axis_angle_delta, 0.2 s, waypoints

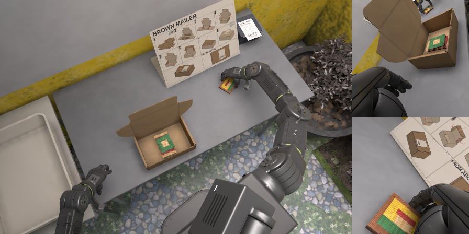R 498 -512 794, -3 8 -100, 95 32 0, 60, tips 14 5 105, 18 78 106, 3 78 105, -11 77 102, -23 73 92. L 443 217 934, 0 0 -100, -53 85 0, 79, tips 13 7 104, 17 -83 106, 3 -86 106, -10 -86 102, -23 -82 89. Base. Camera 145 100 2050, 28 -22 -93, -62 -78 0

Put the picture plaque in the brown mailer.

right gripper: 4.5; thumb: 0.0 1.8 -0.1; index: -0.1 -1.1 0.0; middle: 0.0 -0.6 0.0; ring: 0.0 -0.4 0.0; little: -0.1 0.1 0.0
left position: 0.0 0.0 0.0; gripper: 7.9; thumb: -0.1 -0.1 0.0; index: 0.0 -0.2 0.0; middle: 0.0 0.0 0.0; ring: 0.0 0.0 0.0; little: -0.1 -0.3 -0.2
base: 0.0 0.0 0.0
